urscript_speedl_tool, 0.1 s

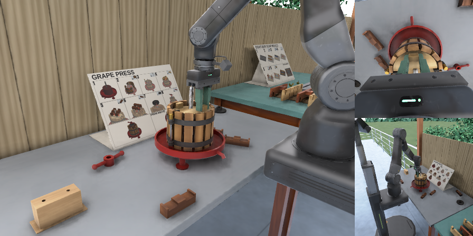R 87 248 806, 1 100 0, -72 0 -70, 24. Base. Camera 440, 1 34 94, 100 -2 0

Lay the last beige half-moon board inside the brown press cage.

speedl(in_tool([0.000, 0.000, 0.023, 0.00, 0.00, 0.00]), a=5)
rq_move(255)
set_base([0.000, 0.000, 0.00])
